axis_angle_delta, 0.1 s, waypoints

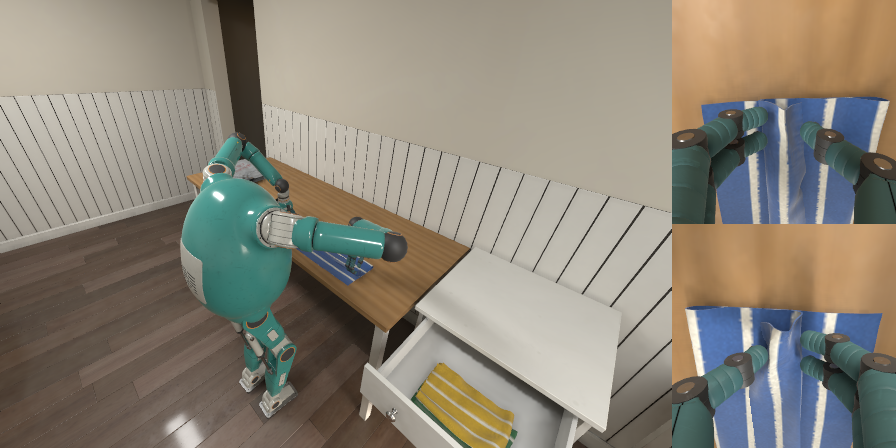R 383 -238 838, 10 -1 -100, -99 -7 -10, 26, tips 0 -22 146, 12 21 147, -12 21 147. L 374 268 840, 10 0 -99, 99 -5 10, 26, tips 0 22 146, 12 -21 146, -12 -21 147. Base. Camera -398 -843 1666, 62 59 -52, 71 -70 5

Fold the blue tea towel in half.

right position: 0.1 0.4 2.0; rotation: -0.01 0.84 -0.54 2.6; gripper: 2.7; thumb: 0.0 0.0 0.0; index: 0.0 0.0 0.0; middle: 0.0 0.1 0.0
left position: 0.4 -0.4 2.0; rotation: -0.25 0.80 0.55 3.2; gripper: 2.7; thumb: 0.0 0.0 0.0; index: 0.0 0.0 0.0; middle: 0.0 0.0 0.0
base: 0.0 0.0 0.0
